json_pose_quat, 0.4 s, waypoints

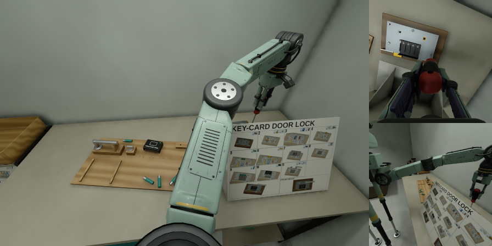R 751 -417 987, 0 0 -100, 34 -94 0, 30. Base. Camera 239 -9 1355, 74 -8 -66, -10 -99 0
{"arm": {"position": [0.751, -0.417, 0.987], "rotation": [0.000, -0.985, -0.171, 0.002], "gripper": 0.030}, "base": [0.000, 0.000, 0.000]}

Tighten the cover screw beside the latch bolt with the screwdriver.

{"arm": {"position": [0.753, -0.420, 0.987], "rotation": [0.000, -0.786, -0.618, 0.002], "gripper": 0.021}}
